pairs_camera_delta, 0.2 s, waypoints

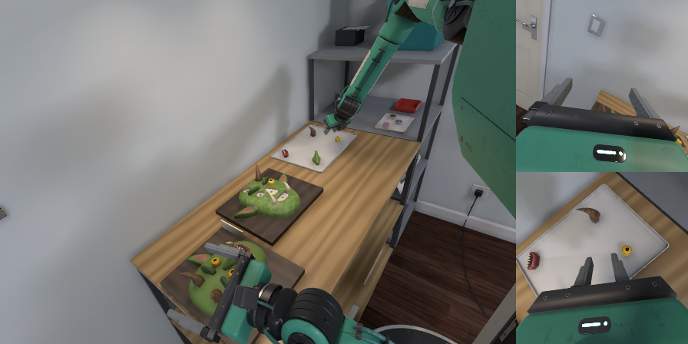R 334 -191 1245, -11 35 93, 94 -28 22, 35. L -108 186 466, -88 -10 47, 38 -73 56, 110. Base. Camera 688, -13 -81 -57

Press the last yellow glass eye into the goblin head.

R: position x=+45 y=-1 z=+53 rotation rx=+0.9 ry=+5.4 rz=+3.1 | L: position x=+0 y=+0 z=+0 rotation rx=+0.1 ry=-0.1 rz=+0.0 | base forward=+0 left=+0 turn_left=+0.0
